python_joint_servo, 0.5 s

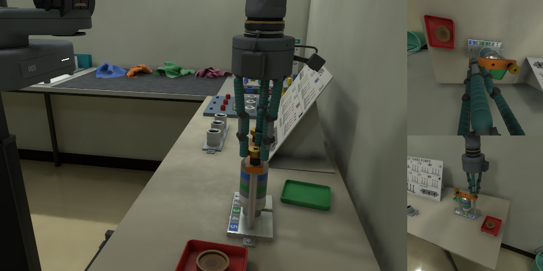R joints -22 43 57 64 -19 69 92, 650 -109 184, 0 1 -100, -74 67 1, 27. Torso joints 863. Base. Camera 658 -694 429, -17 92 -36, 98 18 1
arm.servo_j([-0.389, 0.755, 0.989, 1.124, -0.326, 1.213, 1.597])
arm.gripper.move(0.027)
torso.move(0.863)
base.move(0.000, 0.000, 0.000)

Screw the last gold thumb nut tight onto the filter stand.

arm.servo_j([-0.478, 0.864, 1.033, 1.027, -0.349, 1.276, 2.528])
arm.gripper.move(0.042)
